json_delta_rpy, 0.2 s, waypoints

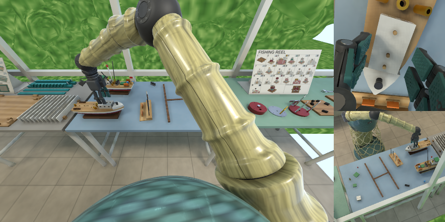R 763 298 954, 0 0 -100, 98 -18 0, 60. Base. Camera 131 -13 1408, 70 -12 -71, -16 -99 0

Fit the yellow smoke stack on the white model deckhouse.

{"arm": {"position": {"x": -1.3, "y": -27.1, "z": 34.8}, "rotation": {"roll": 0.1, "pitch": 0.5, "yaw": -2.5}}}
